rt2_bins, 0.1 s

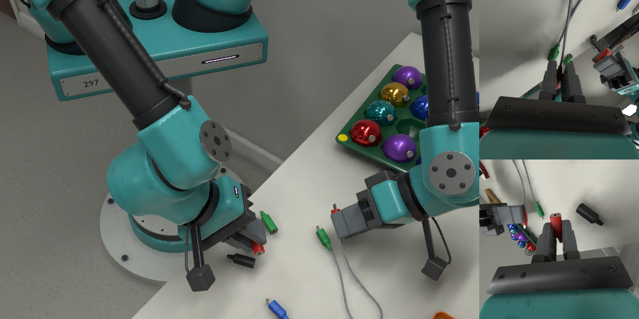R 660 19 61, 16 65 -74, -12 -74 -67, 13. L 677 162 47, -26 -70 -67, 23 -72 66, 12. Camera 1019 -126 656, -63 22 -75, 31 95 1

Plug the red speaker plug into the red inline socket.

0 126 135 130 141 131 120 238 128 128 129 116 136 131 240
